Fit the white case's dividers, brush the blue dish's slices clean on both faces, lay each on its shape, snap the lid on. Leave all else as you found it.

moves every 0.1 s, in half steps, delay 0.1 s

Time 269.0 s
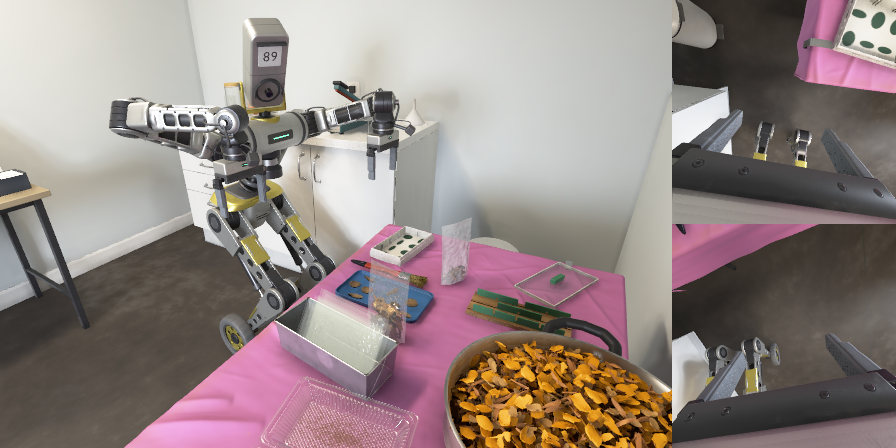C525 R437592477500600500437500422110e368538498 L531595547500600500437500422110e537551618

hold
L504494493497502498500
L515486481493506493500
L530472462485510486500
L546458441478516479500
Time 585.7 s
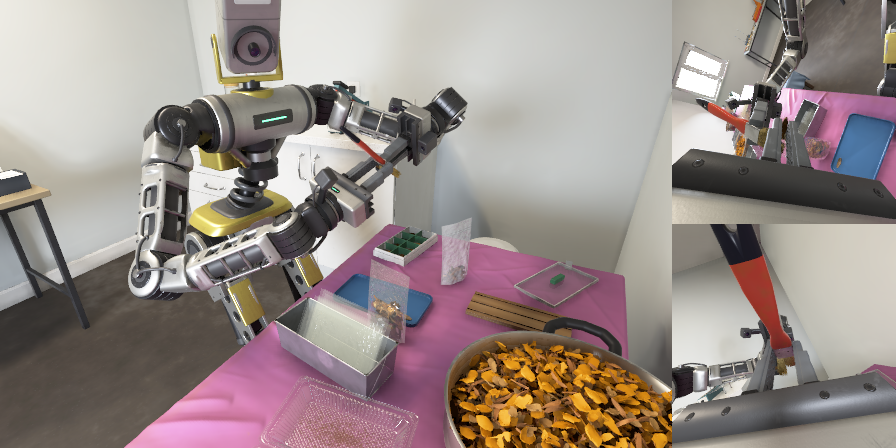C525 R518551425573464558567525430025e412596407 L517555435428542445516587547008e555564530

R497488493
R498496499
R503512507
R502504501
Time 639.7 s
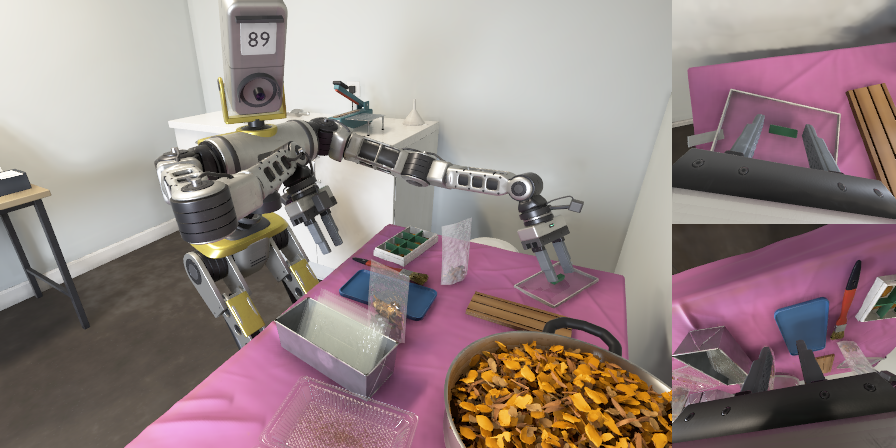C525 R493603441541586471557500582035e446556389 L621625439531582452416500446054e553583516

hold
hold
L500500500500500500460
L500500500500500500460
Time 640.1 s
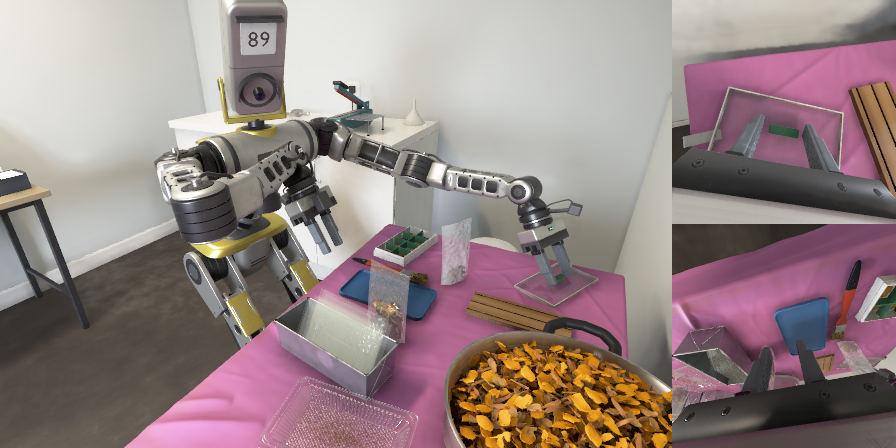C525 R493603441541586471557500582035e446556389 L621626439531582452416500446039e553583516

L500500500500500500461
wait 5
R500496500 L500496500
R500488500e500488500 L500488500e502488501
R500476500e500474500 L500476500e502474501
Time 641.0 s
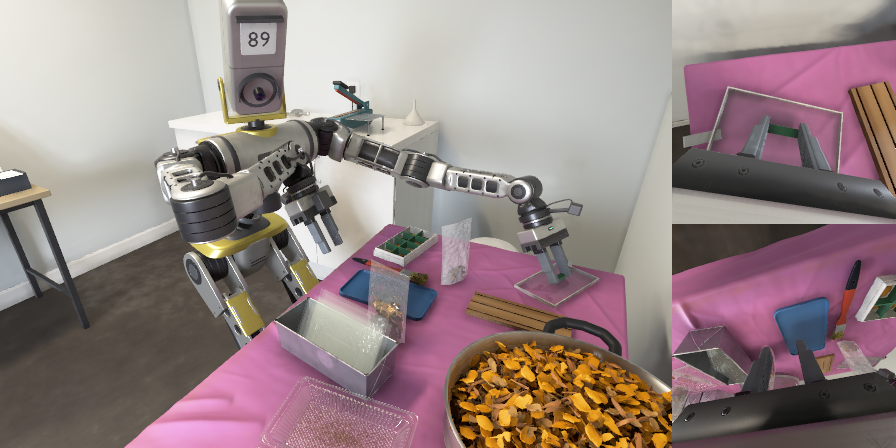C525 R493602441541586471557500582035e446555389 L621625439531582452416500446039e553582516

R500464500e500464500 L500464500e500464500
R500456500e500458500 L500454500e502458501
R500456500e498458499 L500454500e502460501
R500462500e500464500 L499462502e500466500
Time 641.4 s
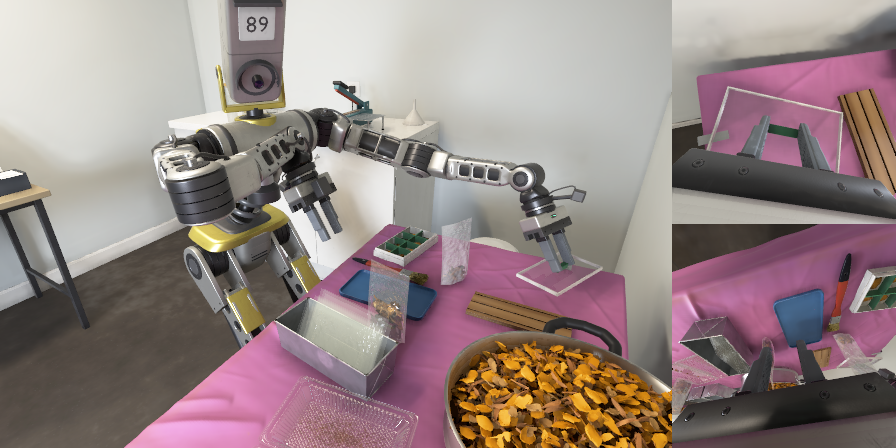C525 R493593441541586471557500582035e446546389 L621615439531582452416500446039e554573516

R500460500e500462500 L500462500e500462500
R500462500e500462500 L500462500e500462500
R500462500e500462500 L500460500e500462500
R500464500e500464500 L500464500e500462500
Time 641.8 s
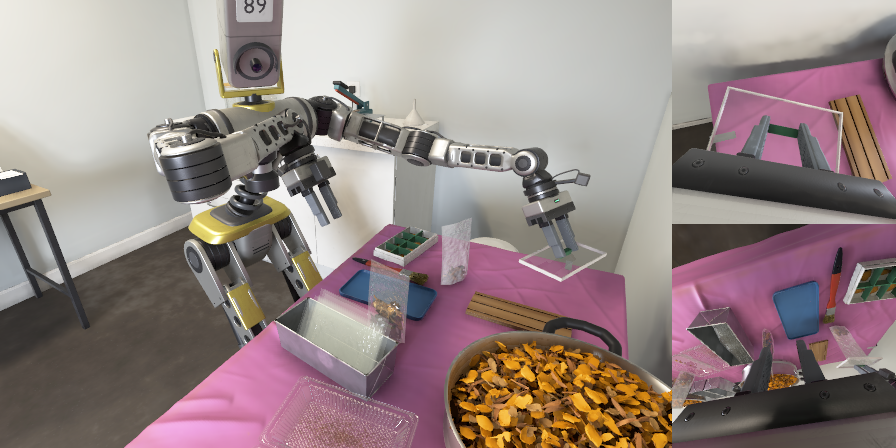C525 R493584441541586471557500582035e446538389 L621607439531582452416500446039e554565516

R500462500e500462500 L500462500e500462500
R500462500e500462500 L500460500e500462500
R500464500e500462500 L500464500e500462500
R500464500e500464500 L500464500e500462500
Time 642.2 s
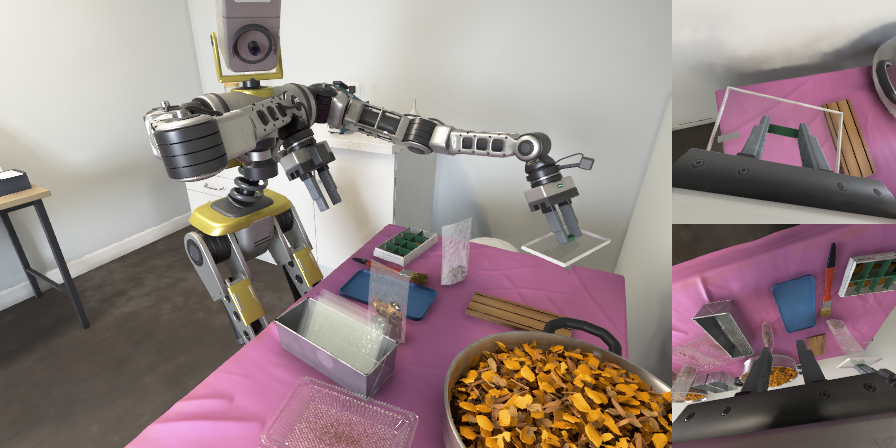C525 R493576441541586471557500582035e446530389 L621599439531582452416500446039e554557516

R500462500e500462500 L500462500e500462500
R500462500e500462500 L500462500e500462500
R500462500e500462500 L500462500e500462500
R500464500e500464500 L500464500e500462500
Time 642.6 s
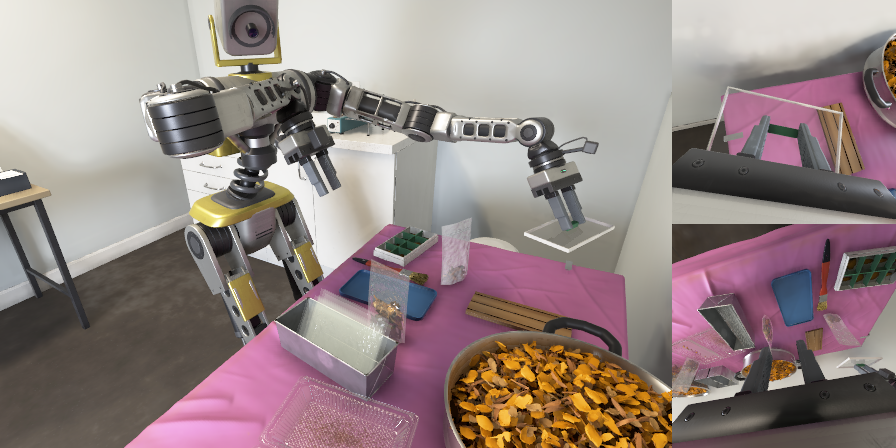C525 R493567441541586471557500582035e446521389 L621590439531582452416500446039e554548516

R500472500e500468500 L500470500e498466499
R500484500e500478500 L500482500e498476499
Le498490499
hold
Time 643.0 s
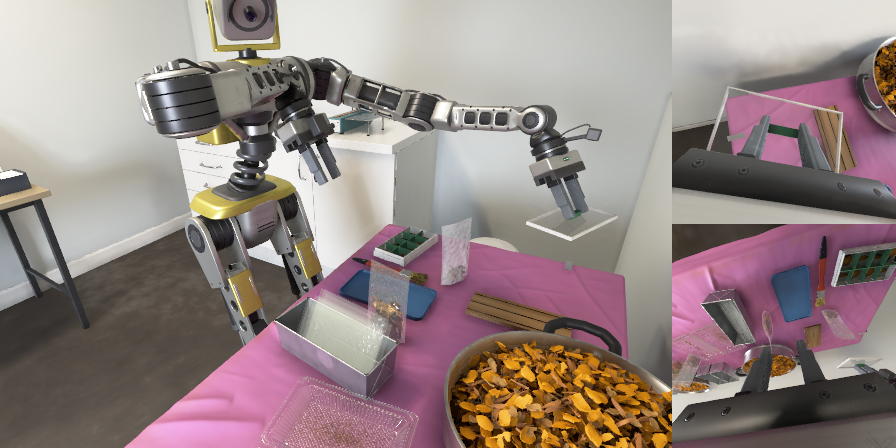C525 R493563441541586471557500582035e446516389 L621586439531582452416500446039e553543516

L500500500
hold
hold
L507494514
L514490530500498500500
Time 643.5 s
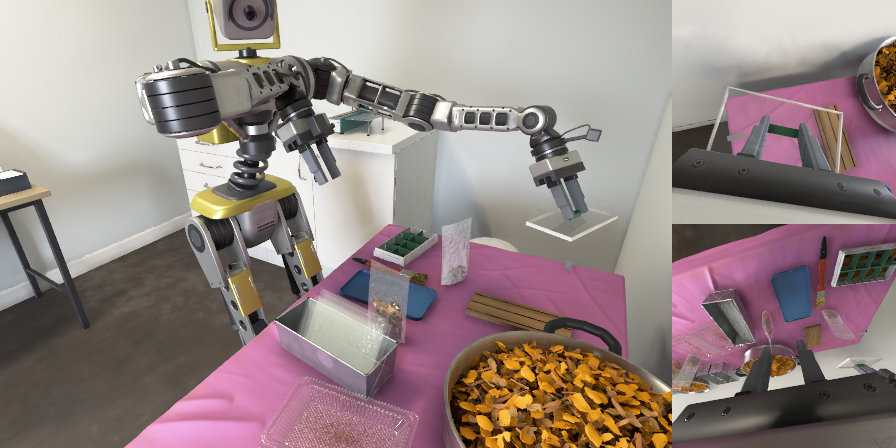C525 R493563441541586471557500582035e446516389 L621586439531582452416500446039e553543517

L509490559500496500500
L495492580500494500500
L477496590500492500500
L455502587500492500500
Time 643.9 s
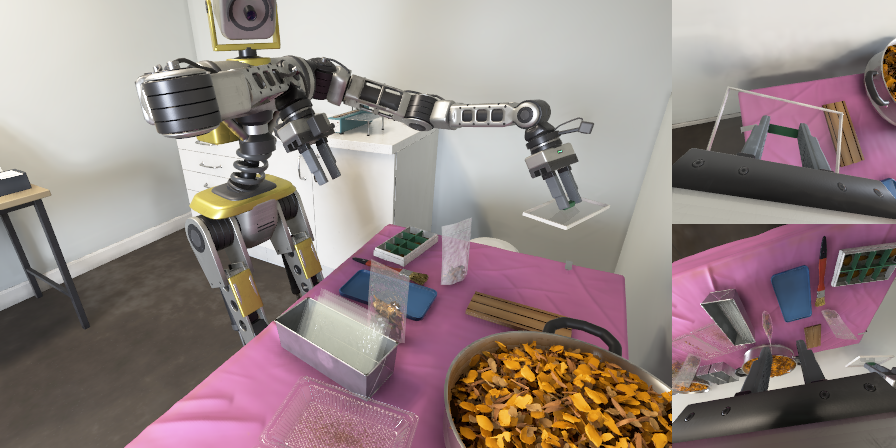C525 R493563441541586471557500582035e446516389 L622584453533582453418500443039e555547535

L438508579500494500500
L428514573502494501500e482500608
L426518566501494503500
L422522561499494502500
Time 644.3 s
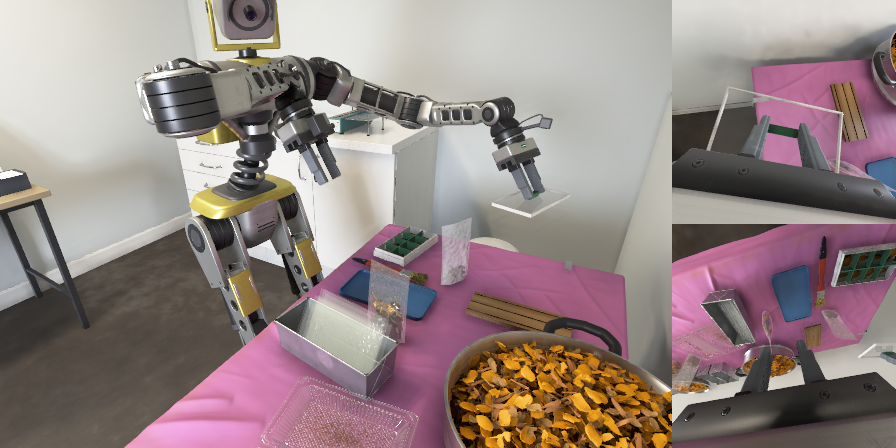C525 R493563441541586471557500582035e446516389 L608586471536582456421501438039e551548559

L418522556500494500500
L414524551502494501500
L414528547499492502500
L413530541499492502500
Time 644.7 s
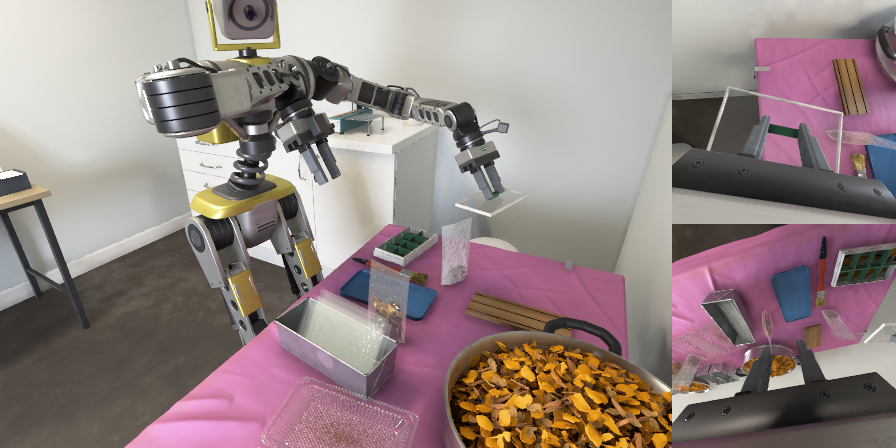C525 R493563441541586471557500582035e446516389 L590591483538582457424501434039e545543576

L411532537500494500500
L410536532500494500500
L410538525499492502500
L411540518499492502500
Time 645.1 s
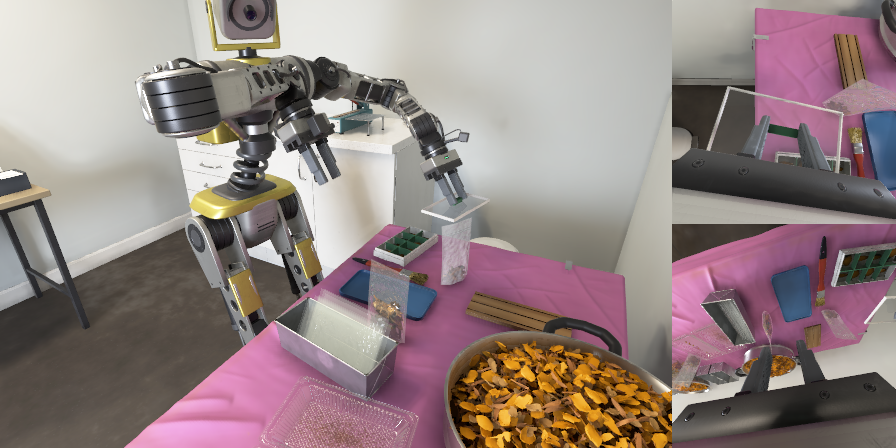C525 R493563441541586471557500582035e446516389 L570599491540582459428500430039e541539584

L414546508500494500500
L414550496502494501500
L423550483500492500500e487574472
L435548474500494500500
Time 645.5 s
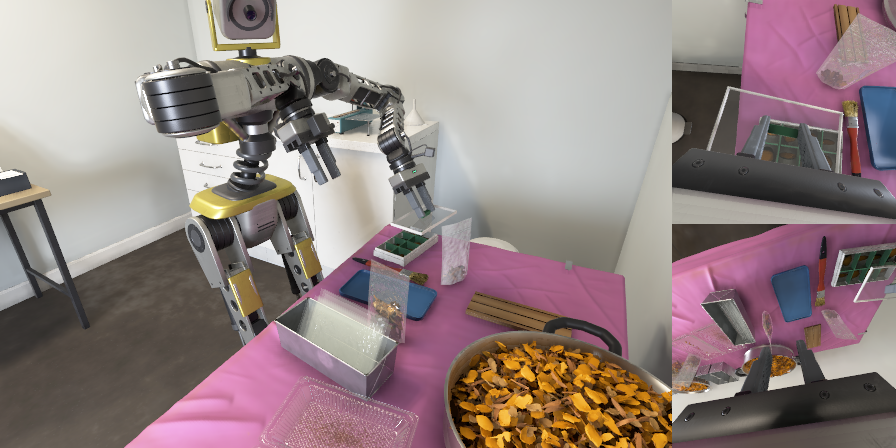C525 R493563441541586471557500582035e446516389 L551609491542582461432500427039e538550581

L459540475500496500500
L479530484
L493516493
hold
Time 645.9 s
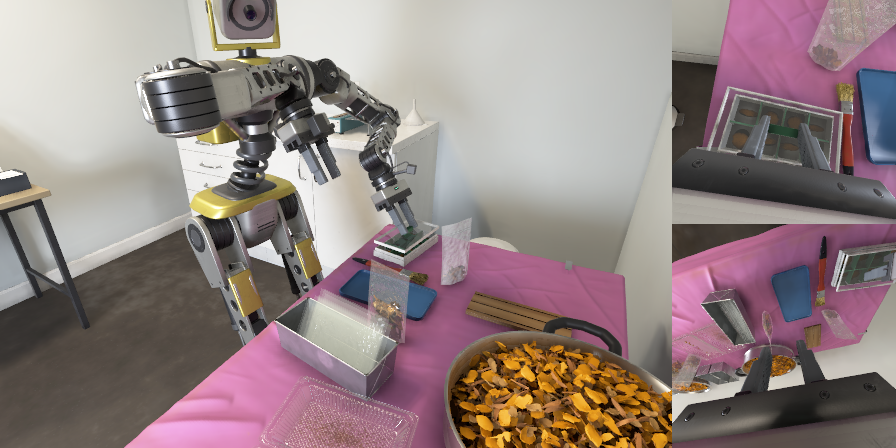C525 R493563441541586471557500582035e446516389 L543617487543582462434500425039e535560577

L500500500
hold
L500500500
L502506501
L503512499
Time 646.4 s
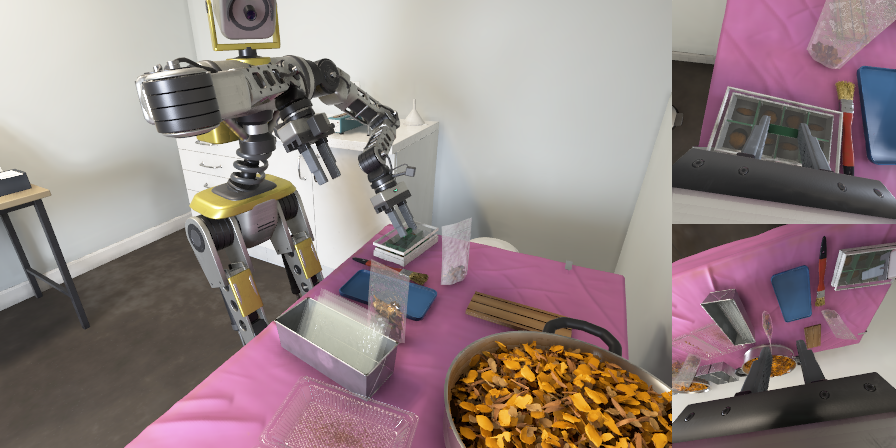C525 R493563441541586471557500582035e446516389 L543618487543582462434500425039e535560577

L503514499
L500512500
L499512502
L500512500
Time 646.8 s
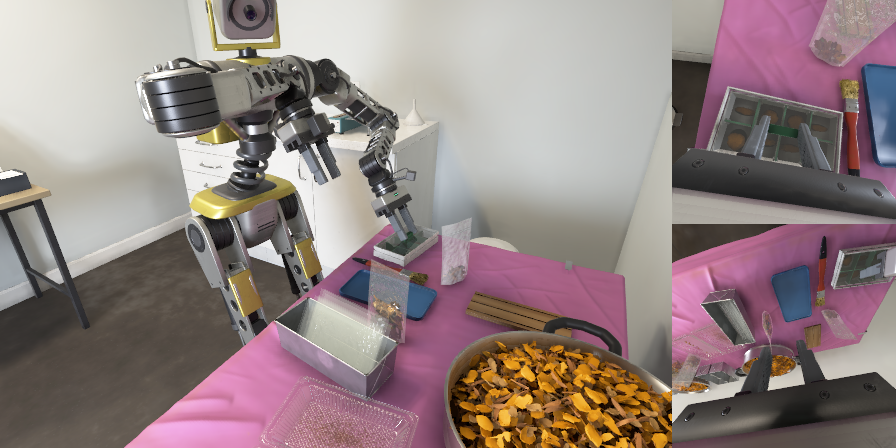C525 R493563441541586471557500582035e446516389 L543621487543582462434500425039e534561577

hold
hold
L502508501
L503514499
L504520498
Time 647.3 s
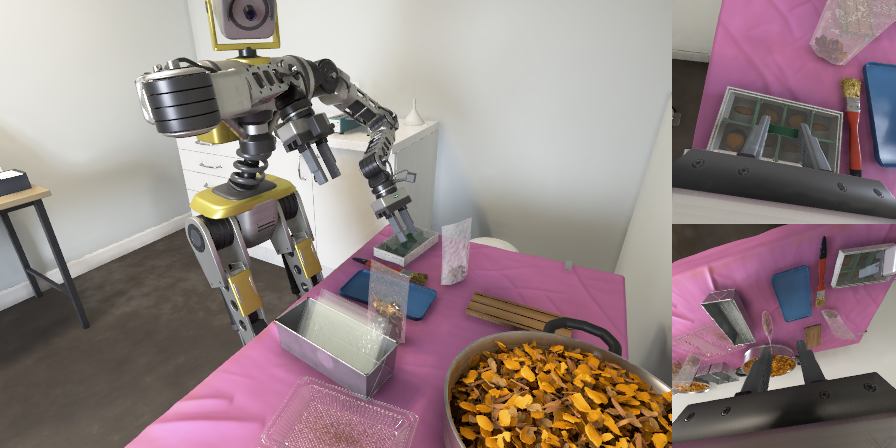C525 R493563441541586471557500582035e446516389 L544621487543582462434500425039e534561577

L504524498
L506530499
L507532497
L506534499
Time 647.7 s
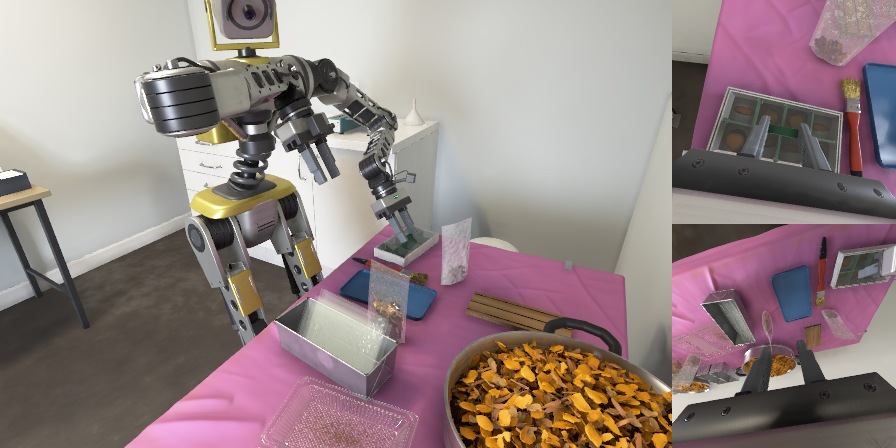C525 R492563441542586471557500582035e446516389 L544622486544581461434500425039e534562577

hold
hold
L501524503
L498514506
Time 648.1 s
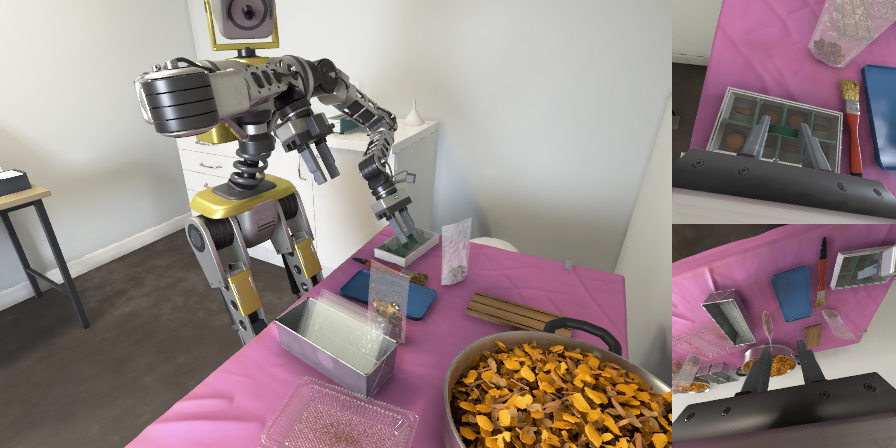C525 R492563441542586471557500582035e446516389 L544622486544581461434500425039e534562577

L496502507
L496494507
L498492503
hold
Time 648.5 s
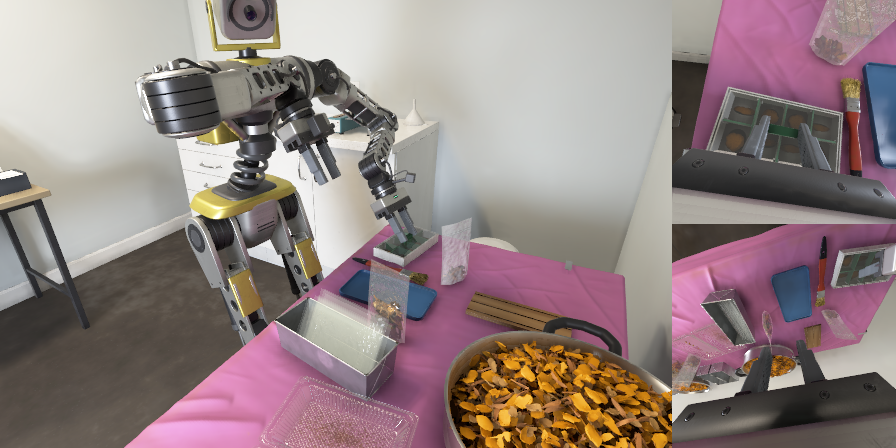C525 R493563441541586471557500582035e446516389 L543621487543582462434500425039e534561577

L500496500
R500500500
hold
hold
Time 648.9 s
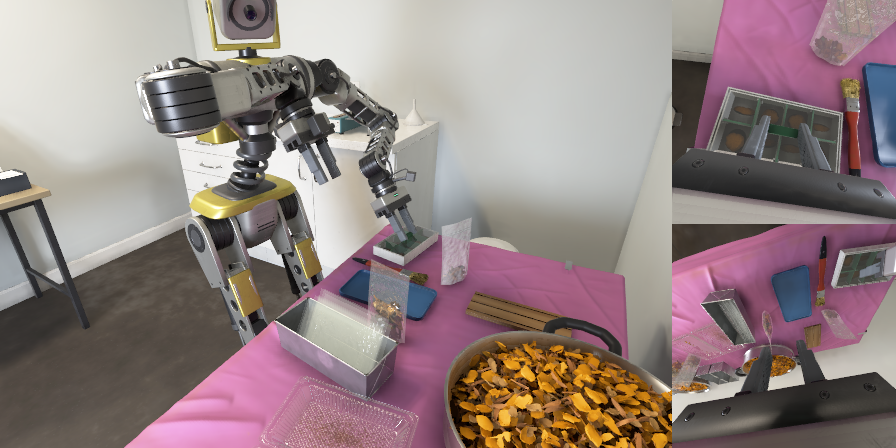C525 R493563441541586471557500582035e446516389 L543620487543582462434500425039e534561577

L500506500
L500510500
hold
L500504500
hold
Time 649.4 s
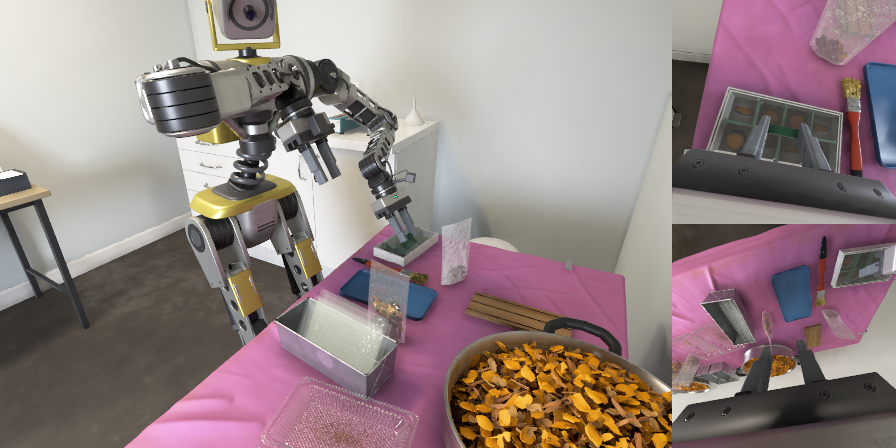C525 R493563441541586471557500582035e446516389 L544621487544582462434500425039e534562577

hold
L500504500502500501520
hold
hold
hold
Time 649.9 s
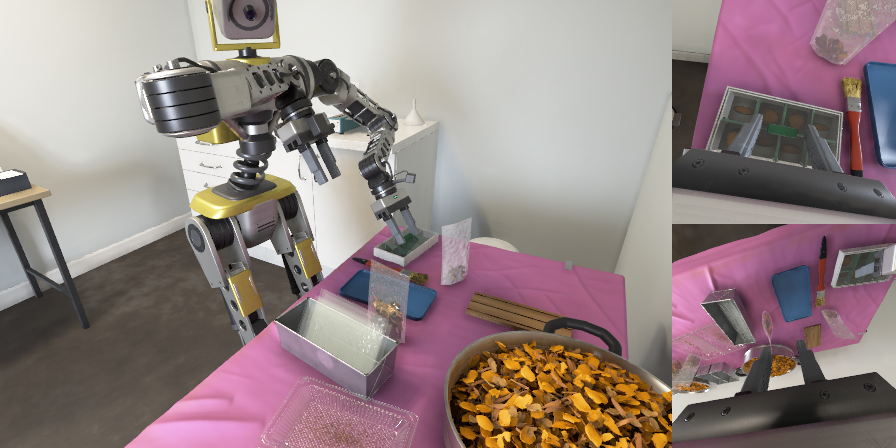C525 R493563441541586471557500582035e446516389 L543622487543582462434500425059e534562577

hold
hold
L500490500
L502474501
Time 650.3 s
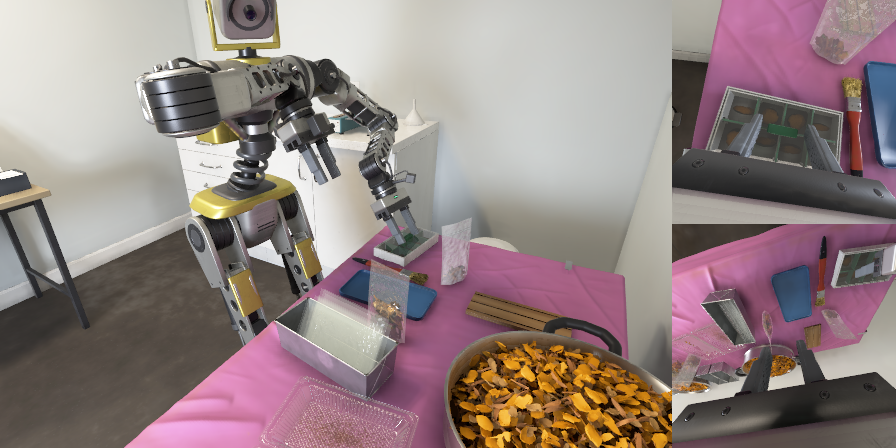C525 R493563441541586471557500582035e446516389 L543621487543582462434500425059e534562577

L504450501
L506434502
L511426502
L514430500e524462504
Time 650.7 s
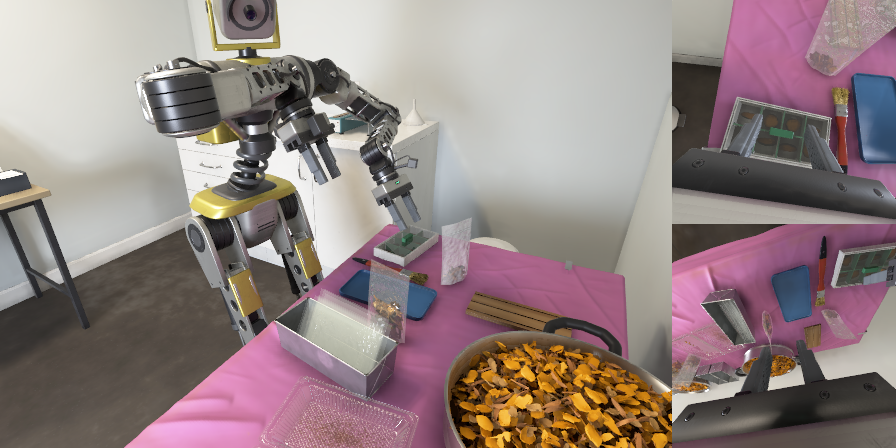C525 R493563441541586471557500582035e446516389 L545608487543582462434500425059e537556578

L513448499
L509468501
L504484501
hold
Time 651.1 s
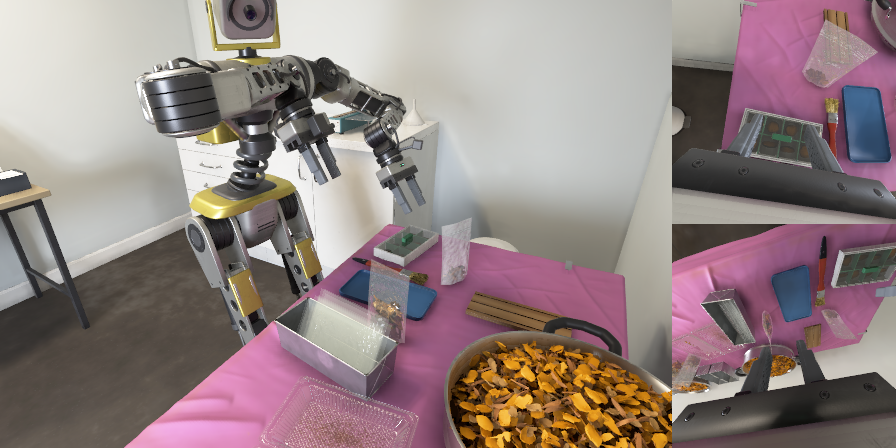C525 R493563441541586471557500582035e446516389 L547599487543582463434500425059e540551578

hold
hold
hold
hold
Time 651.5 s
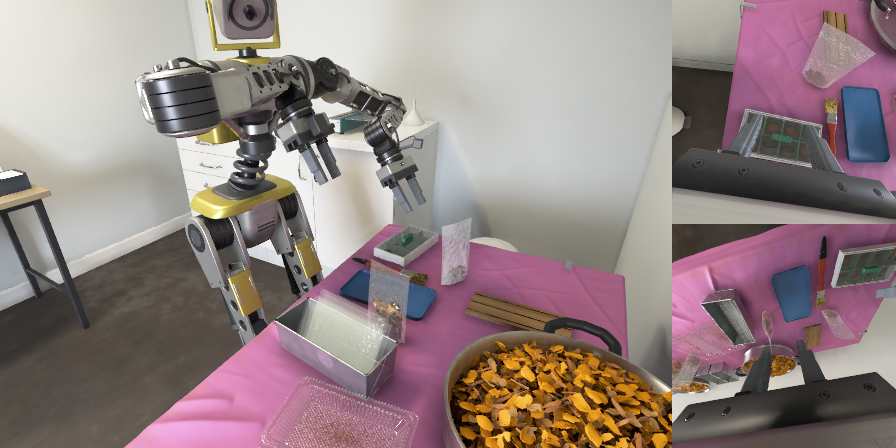C525 R493563441541586471557500582035e446516389 L547599487543582462434500425059e540551578

hold
hold
hold
hold
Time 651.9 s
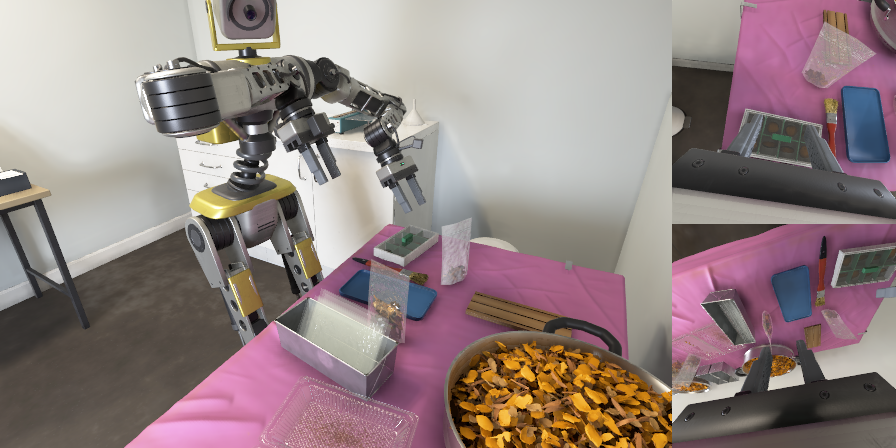C525 R493563441541586471557500582035e446516389 L547599487543582462434500425059e540551578

done
